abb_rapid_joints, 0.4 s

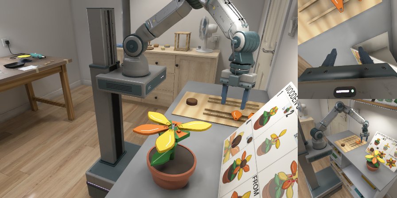R joints -8 48 -46 91 36 54 61, 581 -224 139, 0 -7 -100, 94 -34 3, 62. Torso joints 539. Base. Camera 554 -963 460, -36 84 -41, 92 40 0
MoveAbsJ [-8.0,48.2,-45.8,91.2,36.1,54.5,61.4], vmax, fine, tool0;
g_MoveTo 61.8;
Set_torso [539.4];
Set_base [0.0,0.0,0.0];

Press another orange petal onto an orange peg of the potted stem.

MoveAbsJ [-13.1,54.0,-41.6,83.9,34.7,54.4,62.8], vmax, fine, tool0;
